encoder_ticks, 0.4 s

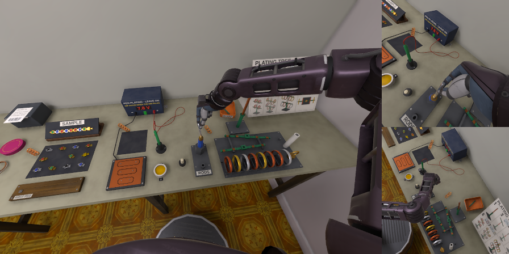R joints 113 26 -121 106 100 -42 52, 459 17 168, -38 10 -92, 83 47 -29, 0, tips 14 32 105, 13 47 105, 6 38 53, -9 36 47, -19 35 43. Torso joints 666. Base. Head 7 51. Camera 128 9 562, 63 8 -78, 13 -99 0
3334,2345,673,3249,3188,1573,2639,0,14,32,105,13,47,105,6,38,53,-9,36,47,-19,35,43,666,0,0,2048,2132,2626

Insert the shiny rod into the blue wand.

3330,2455,661,3444,2762,1653,2952,0,14,45,100,16,35,101,5,37,53,-9,36,47,-18,35,43,666,0,0,2048,2132,2626
